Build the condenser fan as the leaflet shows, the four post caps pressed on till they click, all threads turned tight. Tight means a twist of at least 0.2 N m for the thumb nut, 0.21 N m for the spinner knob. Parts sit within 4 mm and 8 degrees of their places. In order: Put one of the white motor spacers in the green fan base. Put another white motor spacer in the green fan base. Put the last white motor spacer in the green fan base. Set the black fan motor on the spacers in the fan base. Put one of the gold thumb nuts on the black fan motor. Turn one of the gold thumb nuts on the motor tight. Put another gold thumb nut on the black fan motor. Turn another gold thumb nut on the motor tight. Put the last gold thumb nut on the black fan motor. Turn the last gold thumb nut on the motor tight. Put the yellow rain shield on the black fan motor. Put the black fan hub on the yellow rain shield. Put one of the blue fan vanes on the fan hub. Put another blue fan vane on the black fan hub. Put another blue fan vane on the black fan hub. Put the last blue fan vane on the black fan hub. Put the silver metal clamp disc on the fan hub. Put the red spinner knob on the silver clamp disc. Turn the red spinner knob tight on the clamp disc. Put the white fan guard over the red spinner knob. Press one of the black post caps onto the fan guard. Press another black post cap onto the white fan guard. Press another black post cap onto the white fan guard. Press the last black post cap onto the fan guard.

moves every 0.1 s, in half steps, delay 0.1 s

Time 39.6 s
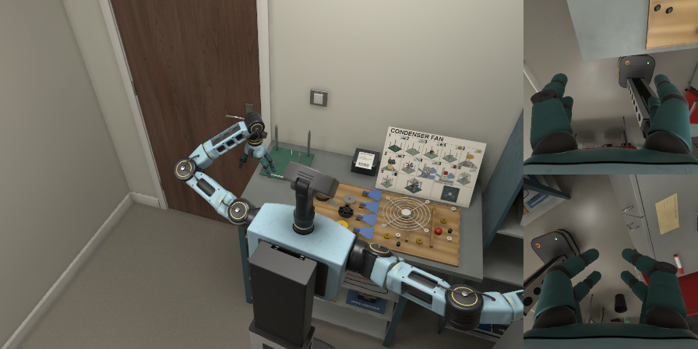C543 R699806399500600501572500430030t519477631i519523631m481523631r481477631e623760395 L482784564500600500589500455112t519566631i519434631m481434631r481566631e419765540

B517519544
B522525556
B525530565
B527532571
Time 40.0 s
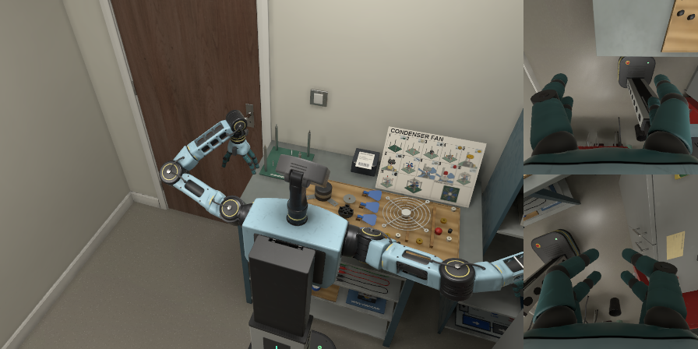C543 R700806441500600500582500442030t519477631i519523631m481523631r481477631e625760424 L460784571500600500595500469112t519566631i519434631m481434631r481566631e401765536

B528533573
B527532571
B525530565
B522526557
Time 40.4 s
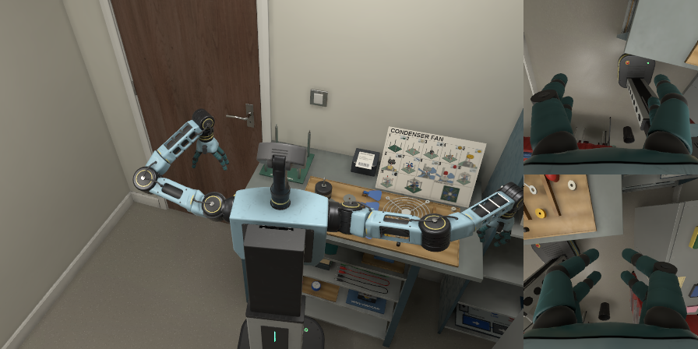C543 R691806496500600500592500460030t519477631i519523631m481523631r481477631e622760464 L429785573500600500599500490112t519566631i519434631m481434631r481566631e379765526

B518520545
B512513531
B506506516
hold
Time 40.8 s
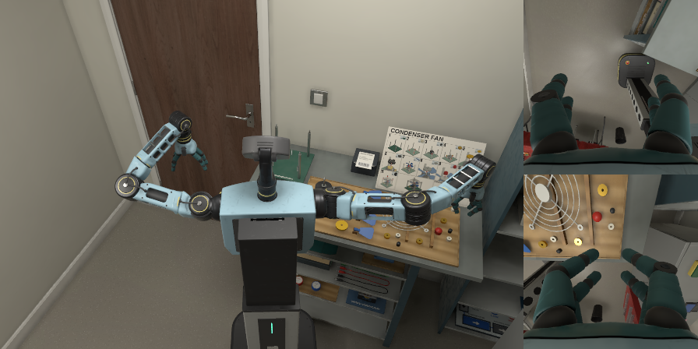C543 R681805521501600500595499470030t519477631i519523631m481523631r481477631e617760482 L413785572500600500600500500112t519566631i519434631m481434631r481566631e369765520

hold
hold
hold
hold
